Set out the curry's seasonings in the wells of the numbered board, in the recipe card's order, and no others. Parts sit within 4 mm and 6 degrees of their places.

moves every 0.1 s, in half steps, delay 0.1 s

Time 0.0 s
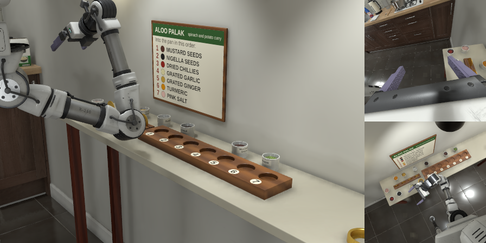C519 R403557628437557553568507573110e457608569

hold
Re512490480
Re530474451
Re540458431
Re542450421
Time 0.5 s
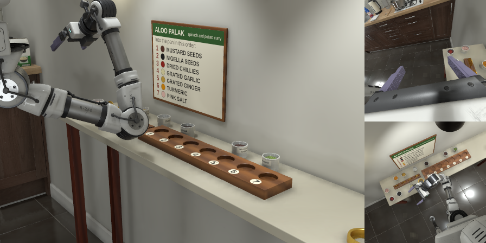C519 R402558628437557553568507573110e460605564

Re536444424
Re532440423
R500498500e528434422
Re521428425
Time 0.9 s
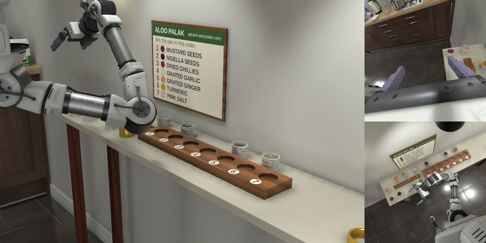C519 R402558628437557553568507573110e468594548

Re515424427
Re507422432
Re503446454
hold
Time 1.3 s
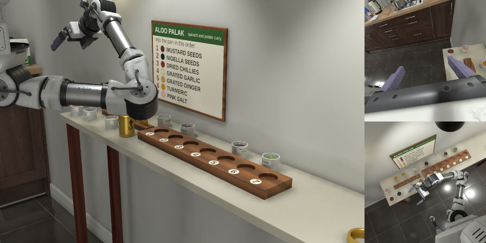C519 R403557628437557553568507573110e471578532

hold
hold
R500500500
R504502499500502500460
R520508494492508498460
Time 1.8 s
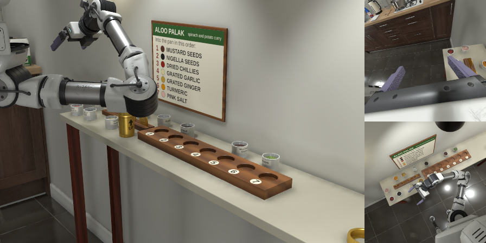C519 R403557628437557553568507573110e471575530

R542516486484514497460
R568526477476524495460
R588534469470534496500
R601538465468540496500
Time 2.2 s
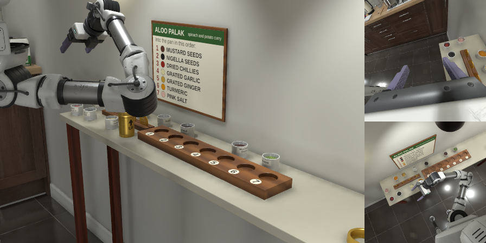C519 R411561625444563553576513564079e470573523

R607540462469544494500
R612542461469546494500
R612542461469548494500
R612540461473550493500
